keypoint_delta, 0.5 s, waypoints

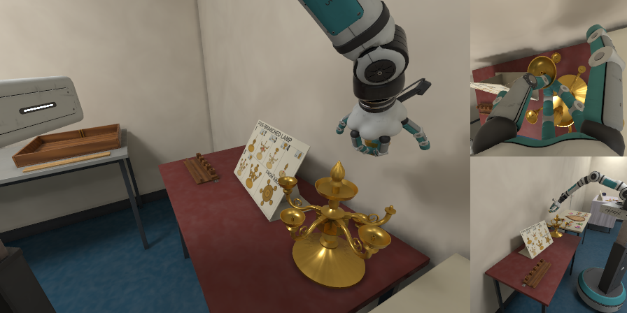R 318 213 503, 37 81 46, -56 59 -59, 2, tips 0 -7 146, 89 -29 145, 5 8 147, -7 8 148, -89 -29 145. Base. Camera 544, -3 40 92, 100 7 0

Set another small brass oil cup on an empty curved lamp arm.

R521582451512504481514499489t499516489i500500500m488485487r508491493l500500500 B500500500
